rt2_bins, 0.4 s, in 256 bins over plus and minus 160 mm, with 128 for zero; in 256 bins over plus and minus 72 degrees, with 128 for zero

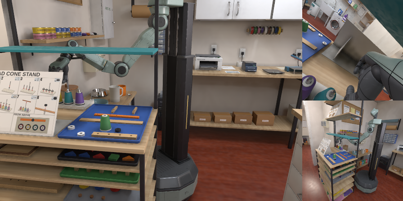R 752 -74 1009, 20 7 -98, 76 62 20, 25, tips 22 26 129, 22 87 131, 8 52 90, -13 48 80. Base. Camera 1096 1293 1327, -57 -76 -31, -80 60 0

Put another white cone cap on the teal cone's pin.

0 112 188 120 125 105 132 200 128 128 128 128 128 128 128 128 128 128 128 128 128 128 128
